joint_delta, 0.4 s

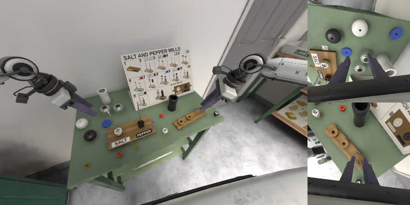R joints 115 76 -121 107 -77 67 -32, 446 -350 63, 15 25 -95, 85 -53 -1, 25. L joints 114 50 -122 97 -67 57 -26, 522 212 87, 15 -31 -94, 89 46 0, 55. Torso joints 360. Base. Camera 148 -17 470, 68 -14 -72, -21 -98 0

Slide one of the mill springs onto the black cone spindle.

R499502500496496503500500 L501500499501499499502500
